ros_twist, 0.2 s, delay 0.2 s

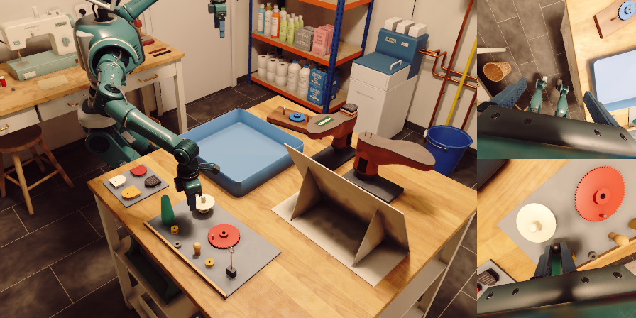R 247 -739 84, 0 0 -100, 16 -99 0, 17. L 505 35 374, 0 0 -100, 0 -100 0, 110. Base. Camera 172 -1712 985, 19 78 -60, 97 -23 0

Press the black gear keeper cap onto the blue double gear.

right_twist: {linear: {x: 0.139, y: 0.170, z: 0.018}, angular: {x: 0.03, y: -0.01, z: 0.23}}
right_gripper: {position: 0.000}
left_twist: {linear: {x: 0.000, y: 0.000, z: 0.000}, angular: {x: 0.00, y: 0.00, z: 0.00}}
left_gripper: {position: 0.110}
cmd_vel: {linear: {x: 0.000, y: 0.000}, angular: {z: 0.00}}
